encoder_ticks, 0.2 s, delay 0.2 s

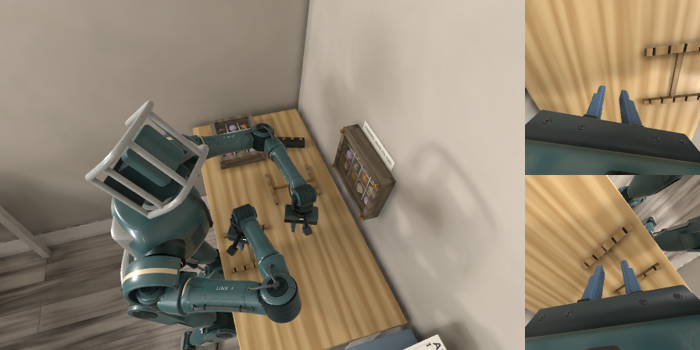R joints 106 16 -106 128 -85 72 38, 272 -20 122, 2 -1 -100, -95 31 -2, 31. L joints 83 22 -85 93 -96 93 -28, 457 46 117, 0 -1 -100, -99 16 0, 27. Torso joints 349. Base. Camera 284 -539 1180, 4 62 -78, 100 -7 0
3255,2225,843,3505,1076,2871,2479,31,2994,2294,1083,3112,956,3104,1731,27,349,0,0,2048

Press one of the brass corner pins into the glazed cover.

3255,2225,843,3505,1076,2871,2479,31,2971,2494,1106,3220,958,3104,1996,27,349,0,0,2048
